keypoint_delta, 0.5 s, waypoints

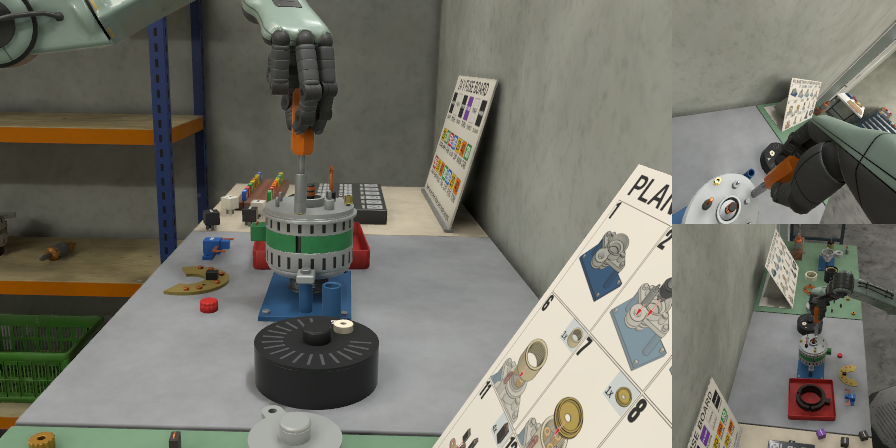R -41 68 802, 0 100 0, 42 0 -91, 23, tips 18 35 148, 31 78 150, 8 77 150, -13 49 70. Base. Camera 323, 0 25 97, 100 -2 0

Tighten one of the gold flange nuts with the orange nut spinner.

R500500500472499491526499510t501494500i500505500m500505500r500499508 B500500500
